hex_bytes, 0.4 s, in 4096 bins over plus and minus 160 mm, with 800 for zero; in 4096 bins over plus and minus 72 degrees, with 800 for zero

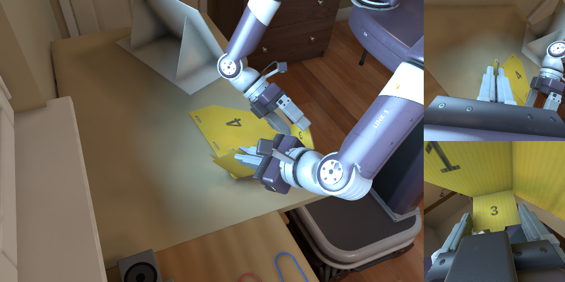R 208 646 651, 70 52 -49, -23 81 53, 87. L 65 552 477, -60 50 62, 50 -37 79, 6. Base. Camera 729, 0 73 68, 100 0 0

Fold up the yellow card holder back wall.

8427FD7EE8017F37FB2538038028008058017F2FFF800800800
